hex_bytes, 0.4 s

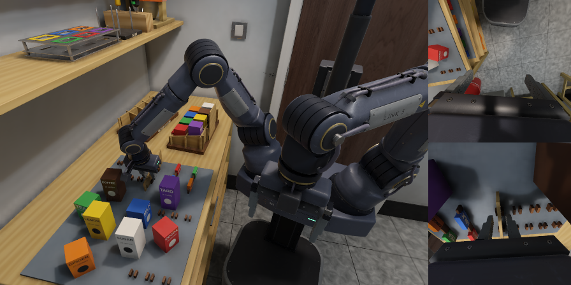R -212 609 654, 6 94 34, -98 0 19, 26. L 151 387 296, 0 100 0, 90 0 -44, 110. Base. Camera 655, 3 57 82, 100 -5 0

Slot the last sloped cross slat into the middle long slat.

80B80080F8077FA7FEFFF800800800800800800000800800800
